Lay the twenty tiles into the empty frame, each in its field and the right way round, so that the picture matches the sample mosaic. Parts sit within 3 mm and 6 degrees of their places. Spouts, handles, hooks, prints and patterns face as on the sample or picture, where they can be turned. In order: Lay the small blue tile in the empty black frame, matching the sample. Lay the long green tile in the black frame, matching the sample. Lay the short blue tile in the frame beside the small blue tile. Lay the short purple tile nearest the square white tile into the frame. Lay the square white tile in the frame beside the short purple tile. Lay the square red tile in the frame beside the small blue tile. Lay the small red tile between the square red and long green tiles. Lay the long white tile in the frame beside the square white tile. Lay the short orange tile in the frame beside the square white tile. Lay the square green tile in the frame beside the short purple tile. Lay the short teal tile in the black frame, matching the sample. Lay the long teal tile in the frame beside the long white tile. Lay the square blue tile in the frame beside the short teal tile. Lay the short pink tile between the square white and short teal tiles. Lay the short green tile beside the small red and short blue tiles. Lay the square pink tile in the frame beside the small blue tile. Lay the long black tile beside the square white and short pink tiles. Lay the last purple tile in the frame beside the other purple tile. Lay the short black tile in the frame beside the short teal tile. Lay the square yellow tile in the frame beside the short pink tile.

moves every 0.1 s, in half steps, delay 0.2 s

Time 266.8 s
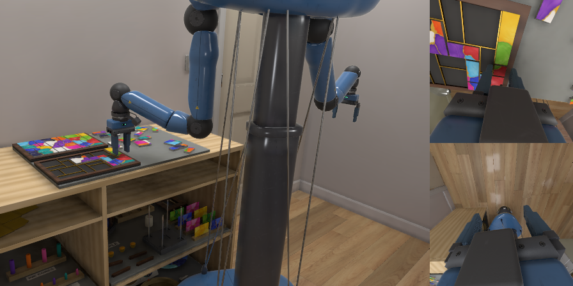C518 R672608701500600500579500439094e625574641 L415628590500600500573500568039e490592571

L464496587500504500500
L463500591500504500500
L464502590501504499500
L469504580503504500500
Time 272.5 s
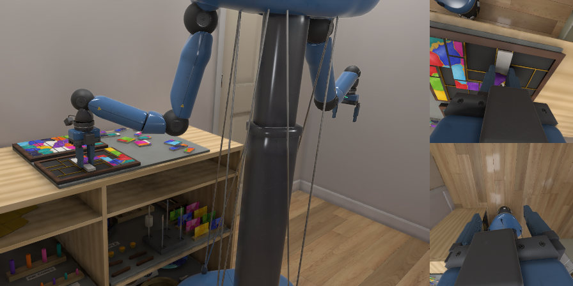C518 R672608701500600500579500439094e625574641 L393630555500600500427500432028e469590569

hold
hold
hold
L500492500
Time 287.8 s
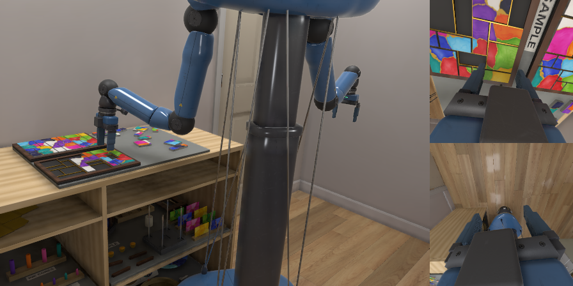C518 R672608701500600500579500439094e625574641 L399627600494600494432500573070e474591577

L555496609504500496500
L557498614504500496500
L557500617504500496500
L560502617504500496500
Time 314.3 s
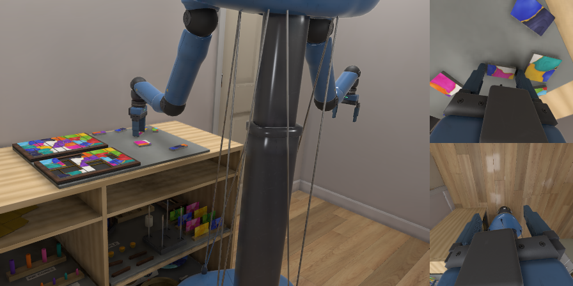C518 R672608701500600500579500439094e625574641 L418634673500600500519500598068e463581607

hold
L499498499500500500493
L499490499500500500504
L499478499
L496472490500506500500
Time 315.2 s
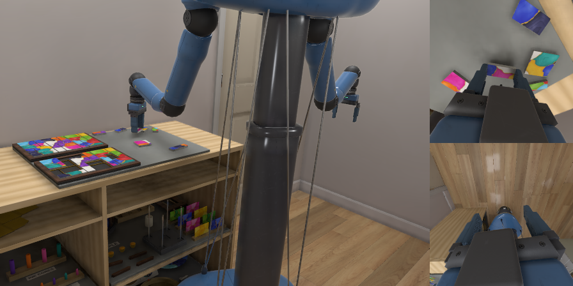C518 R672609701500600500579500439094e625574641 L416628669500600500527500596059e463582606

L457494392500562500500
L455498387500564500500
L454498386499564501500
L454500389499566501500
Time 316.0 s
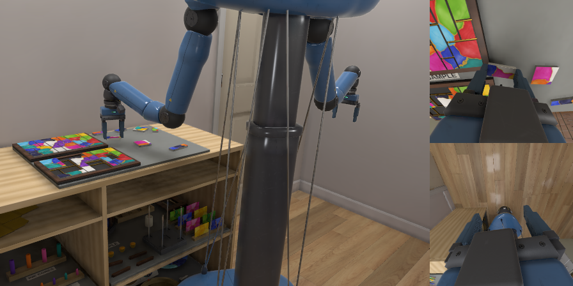C518 R672608701500600500579500439094e625574641 L398626624500600501593500538059e465588586

L453500387499566501500
L451500386499566501500
L451500386499566501500
L453500387500566500500
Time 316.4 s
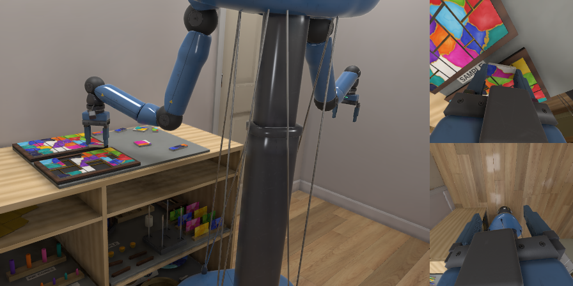C518 R672608701500600500579500439094e625574641 L388626599500600500599500489059e463588579

L454500389500564500500
L458502402499558501500
L466504419499548501500
L476504443499532501500
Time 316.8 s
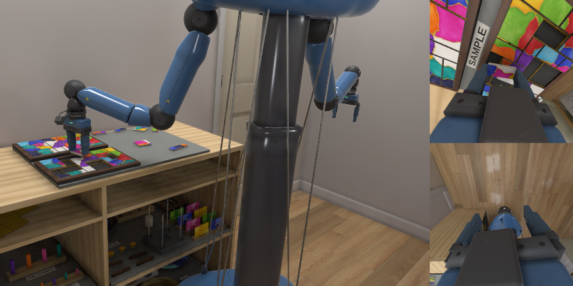C518 R672608701500600500579500439094e625574641 L378626575501600501583500444059e456586573

L485504467499520501500
L493506487
L497508497
L499506499500500500500
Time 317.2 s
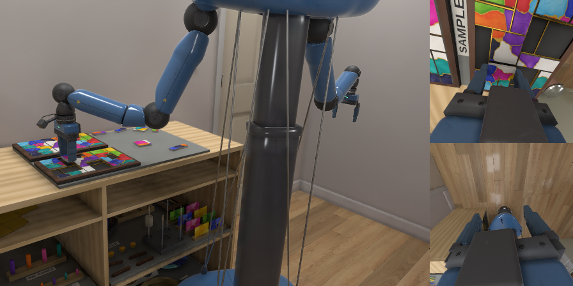C518 R672608701500600500579500439094e625574641 L374628564500600500568500427059e452585570

L500502500
hold
hold
L501504499
L501510499
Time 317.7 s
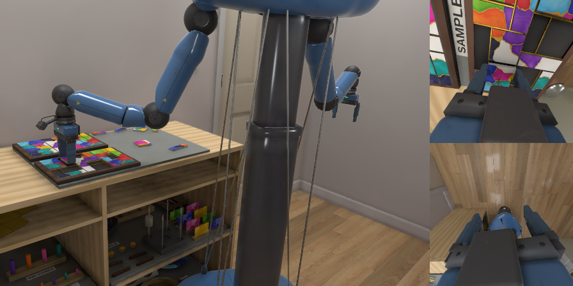C518 R672608701500600500579500439094e625574641 L373629564500600500568500427059e452584569

L500514500
L500512500500500500511
L500506500
L500502500
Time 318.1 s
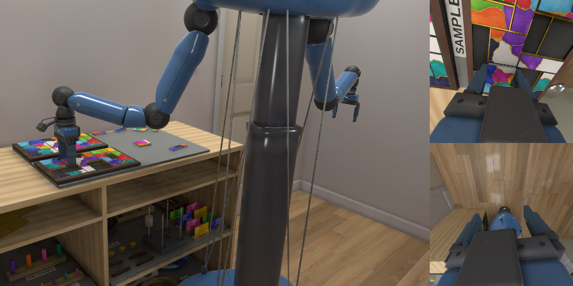C518 R672608701500600500579500439094e625574641 L374631564500600500568500427059e452585569

hold
L500498500
L500492500
L500484500
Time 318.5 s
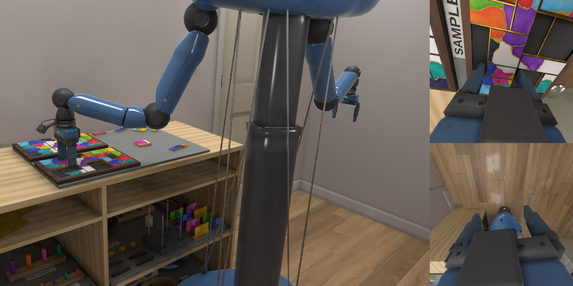C518 R672608701500600500579500439094e625574641 L373632564500600500568500427070e452585569

L504482510500502500500
L511482523
L522484546500506500500
L533486568500508500500
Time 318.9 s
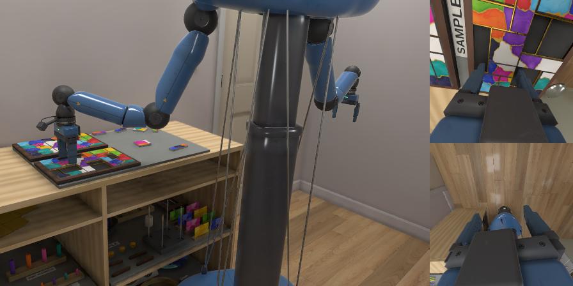C518 R672608701500600500579500439094e625574641 L374629565500600500568500426070e452585570

L542492590500510500500
L548496604500512500500
L552498611501512499500
L552500611501512499500
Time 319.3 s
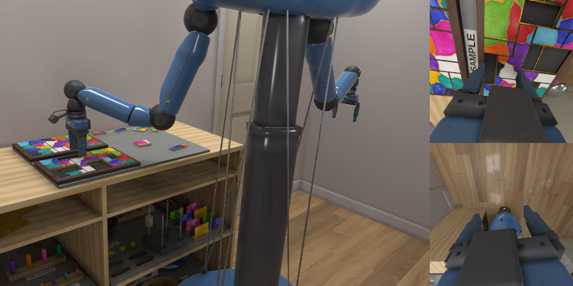C518 R672608701500600500579500439094e625574641 L380626579500600500564500423070e458587574

L550502610500514500500
L550500610500514500500
L552500611501512499500
L550500610501512499500
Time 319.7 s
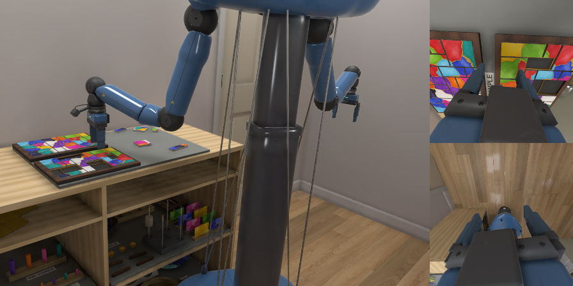C518 R672608701500600500579500439094e625574641 L391626603500600499556500417070e465589579

L550500610501512499500
L552500611503512500500
L550500613503514500500
L549500611501514499500
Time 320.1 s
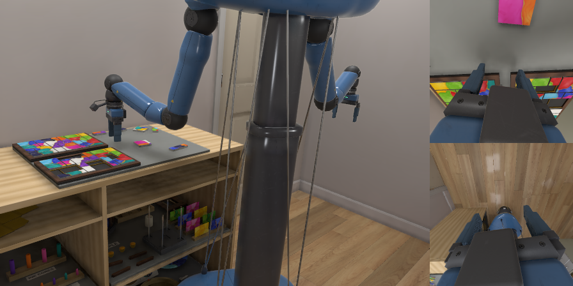C518 R672608701500600500579500439094e625574641 L403626627500600499548499412070e467588585

L549498611501512499500
L550498613501512499500
L549500611500512500500
L550500613500512500500
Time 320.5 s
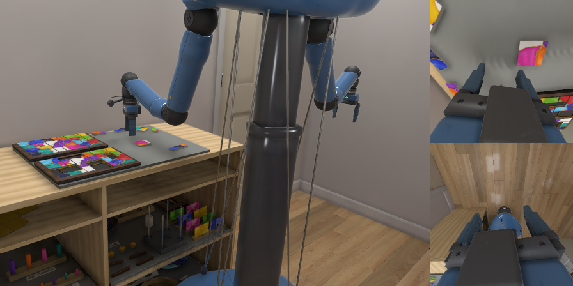C518 R672608701500600500579500439094e625574641 L414626651500600500539500408070e467586595

L550500610503514500500
L549502608503514500500
L543506597501510499500
L535508580501508499500
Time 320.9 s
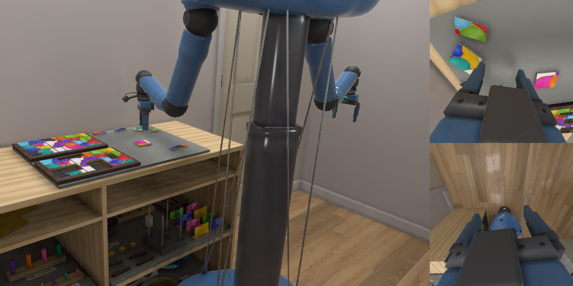C518 R672608701500600500579500439094e625574641 L425626676500600499529500404070e466581608

L524510554501506499500
L514510531501504501500
L505510514
L501508504
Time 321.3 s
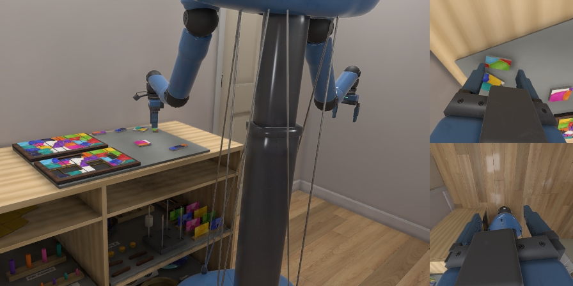C518 R672609701500600500579500439094e625574641 L433628693500600499523499403070e466575621

L499506499
hold
hold
hold
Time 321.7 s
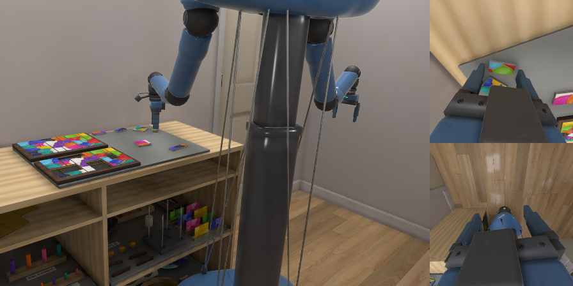C518 R672608701500600500579500439094e625574641 L434630695499600500522500402070e466574622

L500508500
L499516499
L499516499
L500512500500500500484
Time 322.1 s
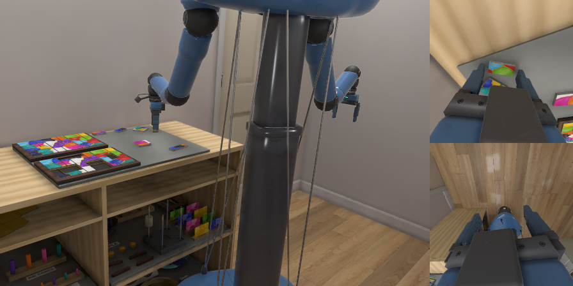C518 R672608701500600500579500439094e625574641 L434631695500600500522500402070e466574622

hold
L500502500
hold
hold
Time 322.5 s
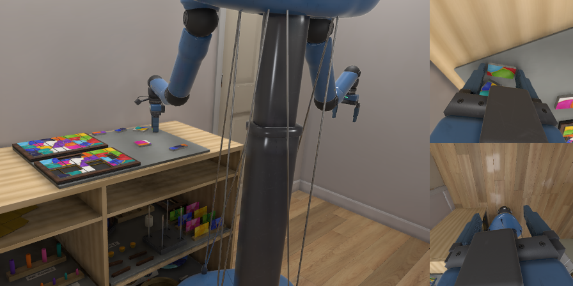C518 R672608701500600500579500439094e625574641 L434634695500600500522500402061e466574622

hold
L500498500500500500493
L500490500500500500504
L500478497501498499500
L497474489500490500500
L495474477500480500500
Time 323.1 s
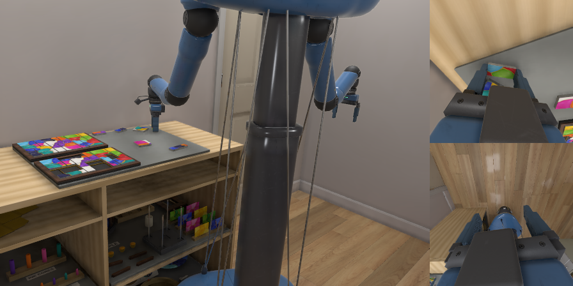C518 R672609701500600500579500439094e625574641 L434633695500600500522500402059e466574622

L489476457500460500500
L486480436500440500500
L480488416499420499500
L476494403499408499500
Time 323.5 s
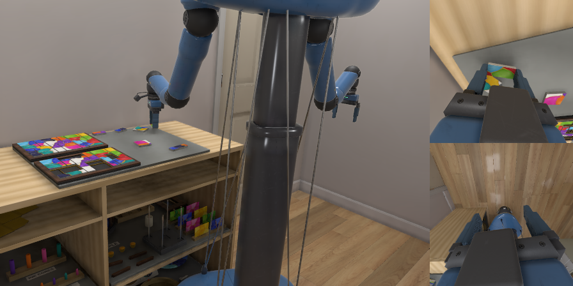C518 R672609701500600500579500439094e625574641 L433627690500600500538500408059e466577617

L476498398500404500500
L478500396500402500500
L476500398499402499500
L475500399499402499500
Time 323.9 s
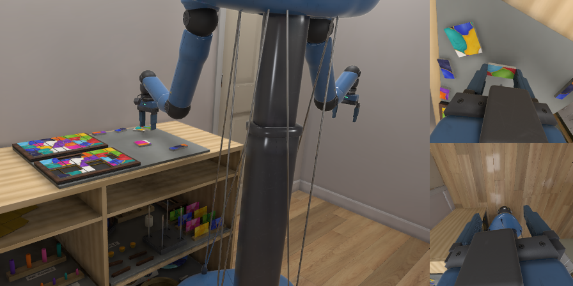C518 R672608701500600500579500439094e625574641 L428626670500600501587500451059e469584603

L475500399497402500500
L476500398499402501500
L475500396500402500500
L476500398500402500500
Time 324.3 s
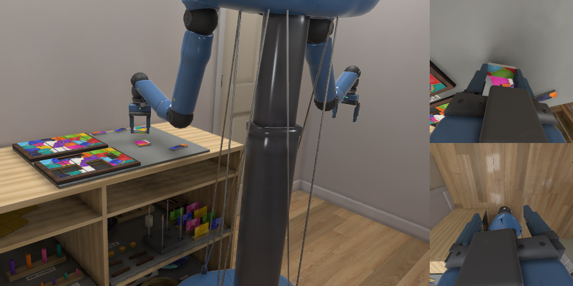C518 R672608701500600500579500439094e625574641 L423626648500600500597500523059e473589589

L476500398499402499500
L475500399499402499500
L475500399499402501500
L475500399499402501500
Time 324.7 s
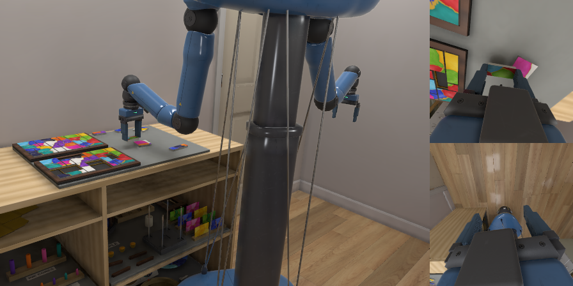C518 R672608701500600500579500439094e625574641 L417626625500600501556499583059e478591579

L475500399499402499500
L476502401499406499500
L479502412499416501500
L482504426499430501500
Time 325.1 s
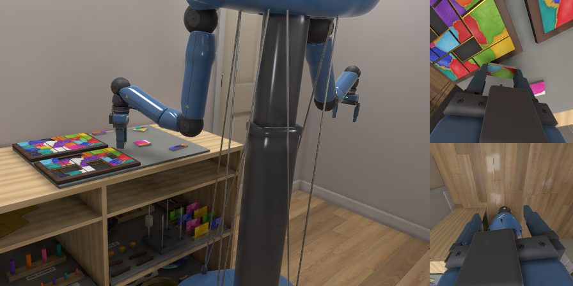C518 R672608701500600500579500439094e625574641 L412626603500600501484499599059e483592574

L487504449497452500500
L492504472499472499500
L495506489500486500500
L497510497
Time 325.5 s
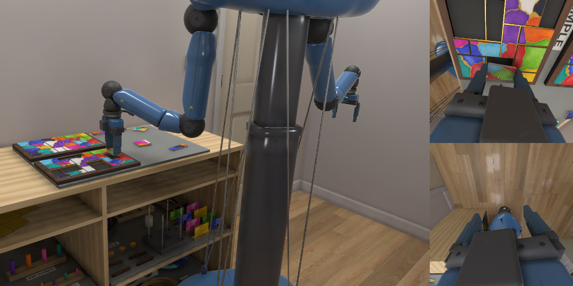C518 R672608701500600500579500439094e625574641 L409627587500600500436500577059e484592573

hold
hold
hold
L500506500
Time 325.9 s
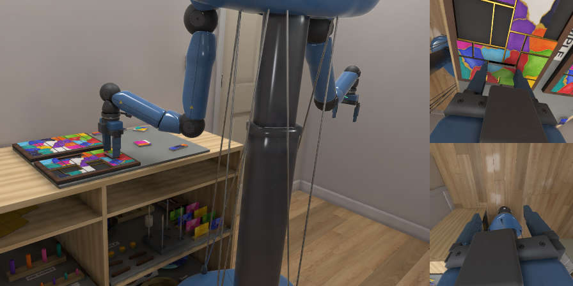C518 R672608701500600500579500439094e625574641 L408628585500600500432500573059e484592573

L500514500
L500512500
L500506500500500500511
hold
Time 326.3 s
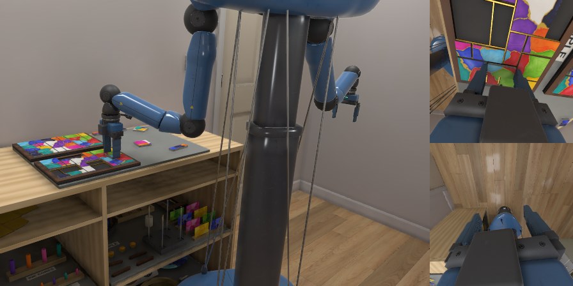C518 R672608701500600500579500439094e625574641 L408630585500600500432500573059e484592573

hold
L500500500
hold
L500492500
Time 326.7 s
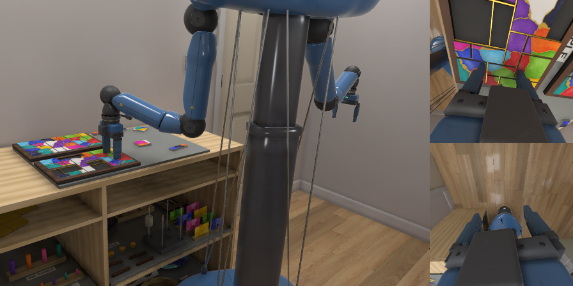C518 R672608701500600500579500439094e625574641 L408631585500600500432500573070e484592573

L500484500
L503482509
L510484521500502500500
L518488541500504500500
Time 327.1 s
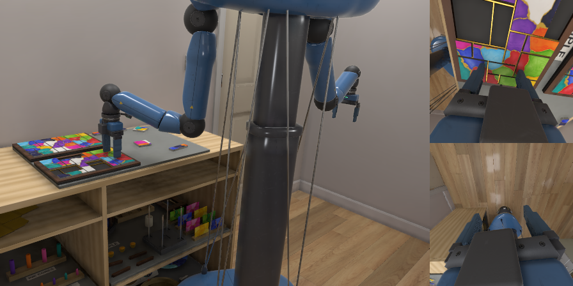C518 R672608701500600500579500439094e625574641 L408629585500600500432500573070e484592573

L523490561500506500500
L531492581500506500500
L536496593500506500500
L538500600500506500500
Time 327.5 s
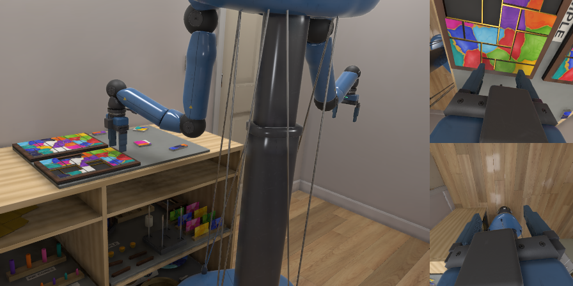C518 R672608701500600500579500439094e625574641 L412626596500600500434500575070e485592573

L538500600501508499500
L538502600501508499500
L538504597501506499500
L534506587503506500500
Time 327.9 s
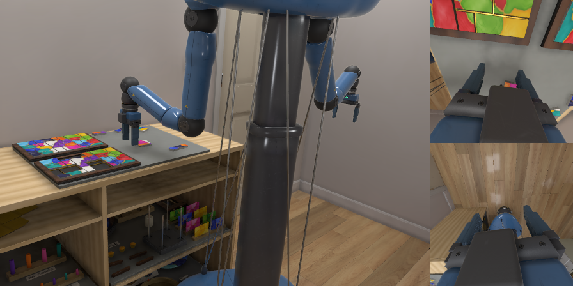C518 R672608701500600500579500439094e625574641 L421626618500600499439501579070e484592574

L527508571503506500500
L517510550
L512512530500502500500
L505512514
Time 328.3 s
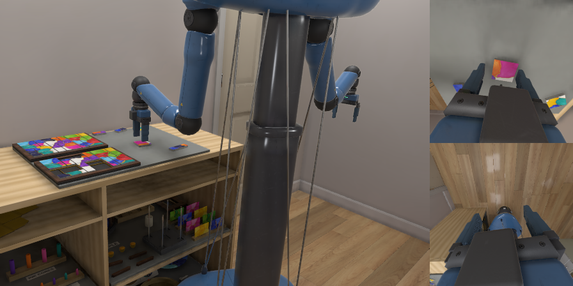C518 R672609701500600500579500439094e625574641 L427628635500600500442500581070e481591579

L500510503
hold
hold
L500500500
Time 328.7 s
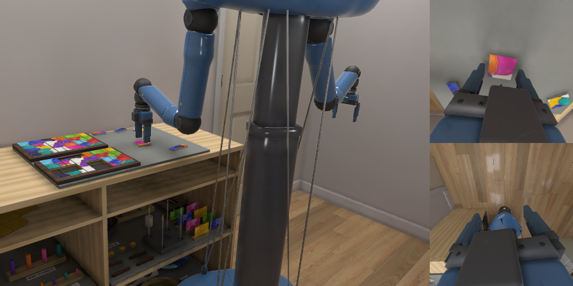C518 R672608701500600500579500439094e625574641 L428630638500600500442500582070e480591580

hold
L500502500
L500508500
L500516500
L500518500
L499514499500500500484
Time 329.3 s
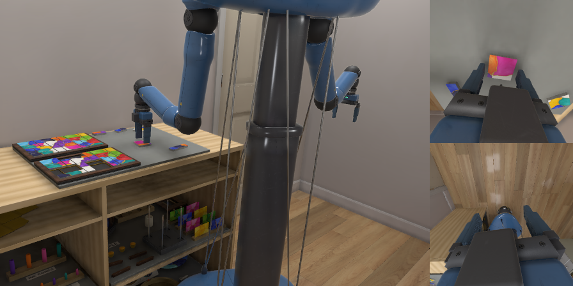C518 R672608701500600500579500439094e625574641 L428631638500600500442500582070e480591580

hold
L500502500
hold
hold
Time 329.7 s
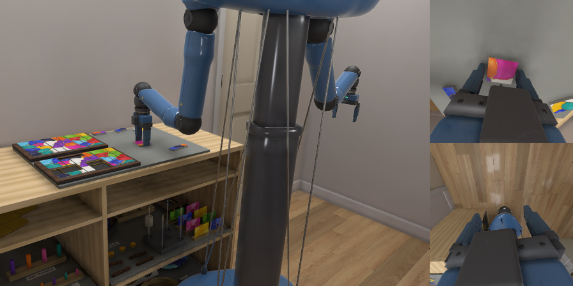C518 R672608701500600500579500439094e625574641 L428634638500600500442500582070e481591580

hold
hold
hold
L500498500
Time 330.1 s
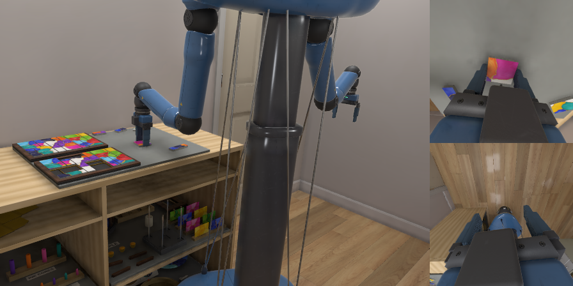C518 R672608701500600500579500439094e625574641 L428634638500600500442500582060e481591580

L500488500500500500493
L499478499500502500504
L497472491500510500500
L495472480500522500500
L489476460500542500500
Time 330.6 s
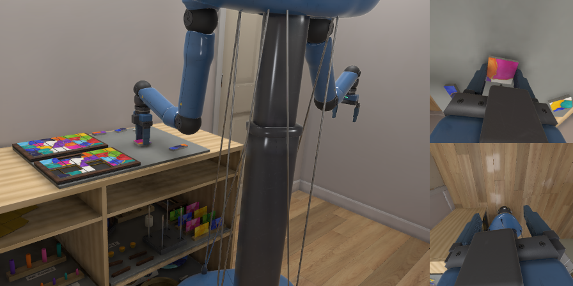C518 R672608701500600500579500439094e625574641 L428632638500600500443500582060e480591580

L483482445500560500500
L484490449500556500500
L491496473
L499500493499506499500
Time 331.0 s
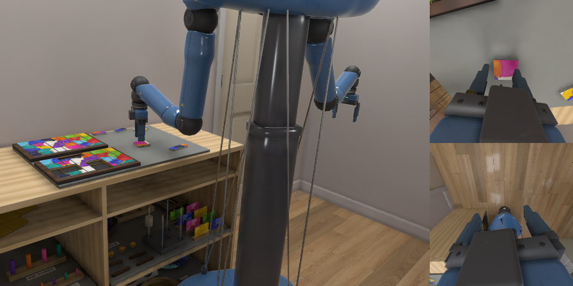C518 R672609701500600500579500439094e625574641 L426627630500600500470500595054e482591577

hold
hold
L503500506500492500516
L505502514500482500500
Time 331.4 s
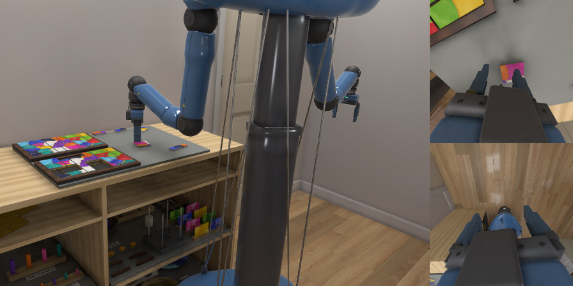C518 R672608701500600500579500439094e625574641 L425626627500600500482500598054e482591576

L511504531500466500500
L513508543500454500500
L511510537500462500500
L508512523500476500500
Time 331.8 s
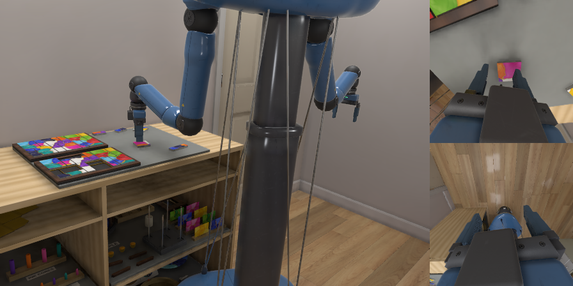C518 R672608701500600500579500439094e625574641 L426627630500600500468500595063e481591578

L504512510500488500500
L501510501
hold
hold
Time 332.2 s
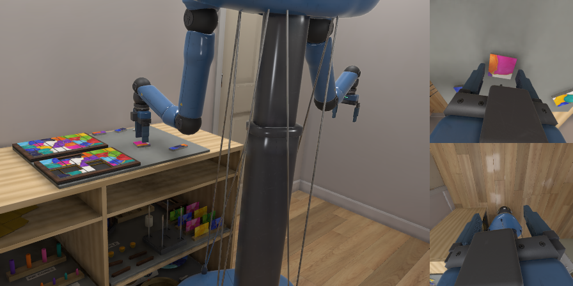C518 R672609701500600500579500439094e625574641 L428629636500600499449501586070e480591580

hold
L500510500
L499518501501500501500
L500518500
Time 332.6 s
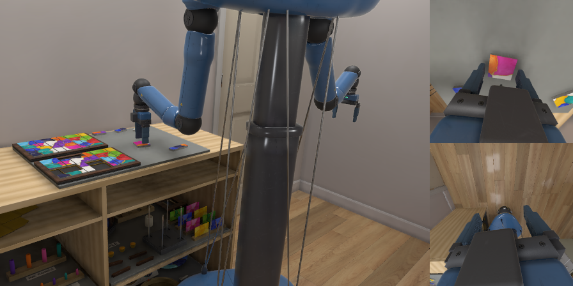C518 R672608701500600500579500439094e625574641 L428630636500600500449501586070e481591579

L500514500500502500484
hold
hold
hold
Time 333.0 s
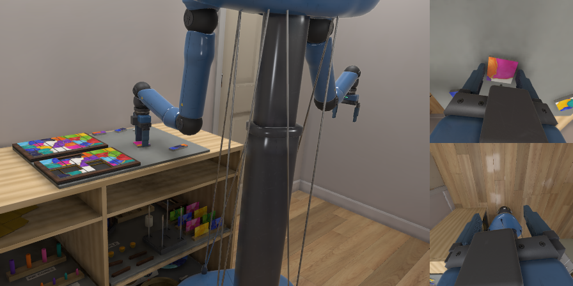C518 R672608701500600500579500439094e625574641 L428634636500600500450500586070e481591579

hold
hold
L499498499
L499488499500498500493
